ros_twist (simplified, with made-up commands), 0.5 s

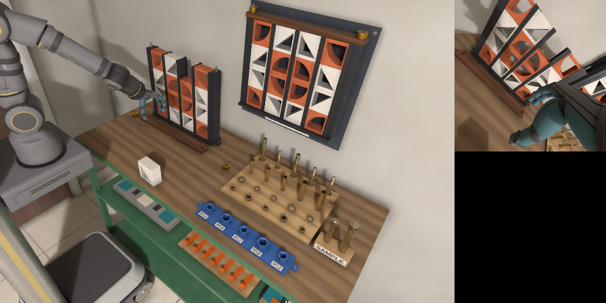R 407 -164 1010, 5 -5 -100, 100 -6 5, 63, tips 12 2 104, 18 77 105, 3 77 105. Base. Camera -175 -941 1599, 63 46 -63, 62 -78 4

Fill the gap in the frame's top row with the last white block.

twist: {linear: {x: -0.129, y: -0.123, z: -0.131}, angular: {x: 0.01, y: 0.01, z: 0.00}}
gripper: {position: 0.063}
thumb: {thumb_x: 0.000, thumb_y: 0.000, thumb_z: 0.000}
index: {index_x: 0.000, index_y: 0.000, index_z: 0.000}
middle: {middle_x: 0.000, middle_y: 0.000, middle_z: 0.000}
cmd_vel: {linear: {x: 0.000, y: 0.000}, angular: {z: 0.000}}
